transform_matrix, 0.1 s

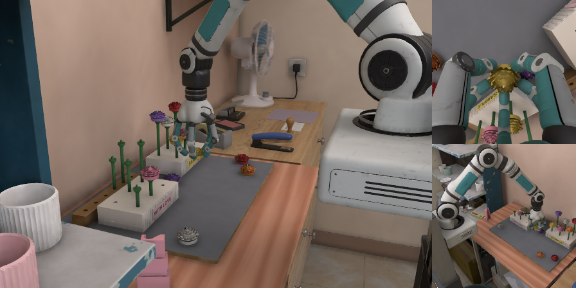R 552 -227 115, 0 0 -100, 99 -14 0, 44, tips 0 -30 146, 28 -9 146, 18 24 146, -17 24 146, -28 -9 146. Base. Camera 102 824 521, 33 -89 -32, -94 -35 1
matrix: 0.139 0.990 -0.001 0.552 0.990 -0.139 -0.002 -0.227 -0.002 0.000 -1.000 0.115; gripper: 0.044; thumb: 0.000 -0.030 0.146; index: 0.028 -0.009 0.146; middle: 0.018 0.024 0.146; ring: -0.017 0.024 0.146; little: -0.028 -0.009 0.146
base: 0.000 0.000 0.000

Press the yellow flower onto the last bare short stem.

matrix: 0.165 0.986 -0.004 0.559 0.986 -0.165 0.001 -0.176 0.001 -0.005 -1.000 0.134; gripper: 0.029; thumb: 0.000 -0.021 0.143; index: 0.016 -0.005 0.141; middle: 0.011 0.014 0.141; ring: -0.009 0.012 0.141; little: -0.015 -0.005 0.141
